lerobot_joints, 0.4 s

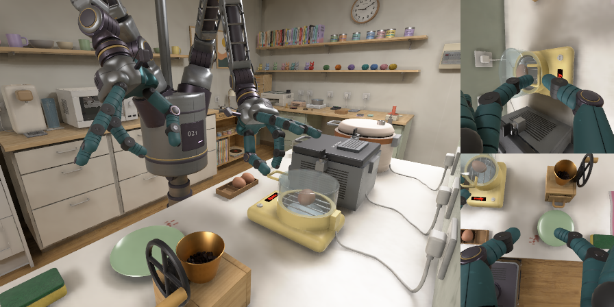R joints 51 9 18 134 105 4 -58, 577 -459 261, 57 4 -82, 6 -100 0, 73, tips 0 -52 232, 37 165 206, 0 50 235, -37 165 206. L joints -43 57 -24 118 -8 -31 29, 739 -178 160, 64 -37 -68, -73 0 -68, 17, tips 0 25 231, 37 -159 211, 0 -20 233, -37 -159 211. Torso joints 218. Camera 1118 -777 436, -63 70 -33, 74 67 -1
{"right_j1.pos": 51.0, "right_j2.pos": 9.4, "right_j3.pos": 17.5, "right_j4.pos": 134.0, "right_j5.pos": 104.9, "right_j6.pos": 4.4, "right_j7.pos": -58.1, "right_grip.pos": 36, "right_thumb_x.pos": 0.0, "right_thumb_y.pos": -52.1, "right_thumb_z.pos": 231.6, "right_index_x.pos": 36.8, "right_index_y.pos": 164.7, "right_index_z.pos": 206.1, "right_middle_x.pos": 0.0, "right_middle_y.pos": 49.7, "right_middle_z.pos": 234.7, "right_ring_x.pos": -36.8, "right_ring_y.pos": 164.7, "right_ring_z.pos": 206.1, "left_j1.pos": -42.8, "left_j2.pos": 57.2, "left_j3.pos": -24.5, "left_j4.pos": 117.6, "left_j5.pos": -8.4, "left_j6.pos": -30.9, "left_j7.pos": 28.8, "left_grip.pos": 8, "left_thumb_x.pos": 0.0, "left_thumb_y.pos": 25.1, "left_thumb_z.pos": 231.3, "left_index_x.pos": 36.8, "left_index_y.pos": -159.5, "left_index_z.pos": 210.7, "left_middle_x.pos": 0.0, "left_middle_y.pos": -20.3, "left_middle_z.pos": 233.3, "left_ring_x.pos": -36.8, "left_ring_y.pos": -159.5, "left_ring_z.pos": 210.6, "t1.pos": 217.7}

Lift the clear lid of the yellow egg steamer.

{"right_j1.pos": 51.1, "right_j2.pos": 9.4, "right_j3.pos": 17.6, "right_j4.pos": 134.0, "right_j5.pos": 104.8, "right_j6.pos": 4.4, "right_j7.pos": -58.0, "right_grip.pos": 36, "right_thumb_x.pos": 0.0, "right_thumb_y.pos": -51.7, "right_thumb_z.pos": 231.0, "right_index_x.pos": 36.9, "right_index_y.pos": 164.7, "right_index_z.pos": 205.9, "right_middle_x.pos": 0.0, "right_middle_y.pos": 49.8, "right_middle_z.pos": 234.1, "right_ring_x.pos": -36.9, "right_ring_y.pos": 164.7, "right_ring_z.pos": 205.9, "left_j1.pos": -41.9, "left_j2.pos": 59.5, "left_j3.pos": -23.9, "left_j4.pos": 115.4, "left_j5.pos": -8.2, "left_j6.pos": -31.2, "left_j7.pos": 28.8, "left_grip.pos": 8, "left_thumb_x.pos": 0.0, "left_thumb_y.pos": 24.8, "left_thumb_z.pos": 232.1, "left_index_x.pos": 36.9, "left_index_y.pos": -164.1, "left_index_z.pos": 206.8, "left_middle_x.pos": 0.0, "left_middle_y.pos": -21.2, "left_middle_z.pos": 234.3, "left_ring_x.pos": -36.9, "left_ring_y.pos": -164.1, "left_ring_z.pos": 206.7, "t1.pos": 217.8}
